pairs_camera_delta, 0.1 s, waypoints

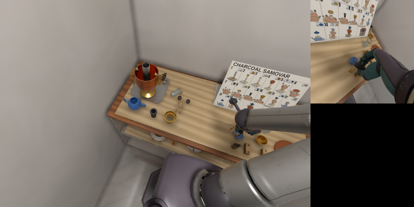R 436 131 738, -5 53 85, 96 -21 18, 14, tips 15 32 124, 24 61 125, 6 60 125, -10 42 56, -22 41 51. Base. Camera 858, 0 -51 -86

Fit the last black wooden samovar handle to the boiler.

position x=-61 y=-35 z=+25 rotation rx=+0.2 ry=-10.1 rz=-15.8 grip=-14 thumb thumb_x=+3 thumb_y=+27 thumb_z=-12 index index_x=-2 index_y=-13 index_z=-5 middle middle_x=+0 middle_y=-15 middle_z=-7 ring ring_x=+1 ring_y=-1 ring_z=+0 little little_x=+0 little_y=+0 little_z=+0 | base forward=+0 left=+0 turn_left=+0.0
